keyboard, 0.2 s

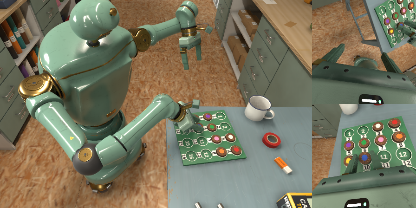R 172 668 516, 71 69 15, 19 1 -98, 37. L 167 557 786, 20 92 -33, -60 -15 -79, 110. Camera 709, 0 73 69, 100 0 0

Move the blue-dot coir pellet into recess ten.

R> a1 f11 s1 x4
